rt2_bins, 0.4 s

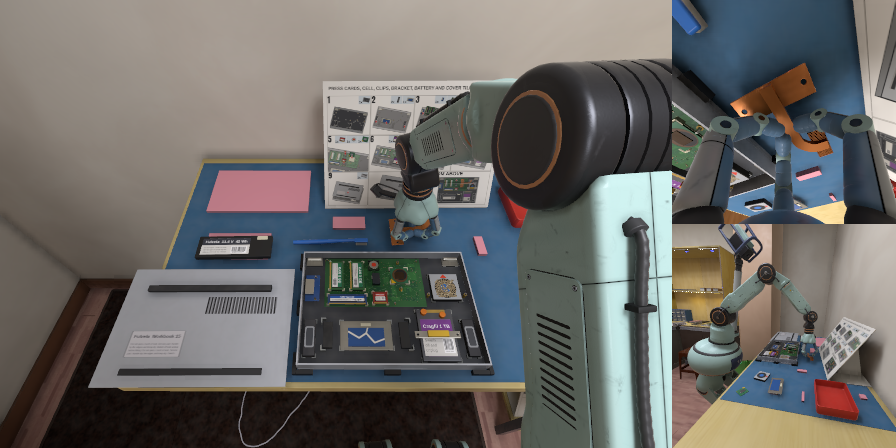R 510 28 21, 1 -13 -99, 53 -84 11, 7, tips 0 -7 132, 16 11 133, -7 3 130. Base. Head 0 52. Camera 50 210 648, 62 0 -79, 0 -100 0

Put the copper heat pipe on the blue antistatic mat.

0 128 128 117 128 124 127 255 128 127 129 131 129 130 126 129 130 128 128 128 128 128
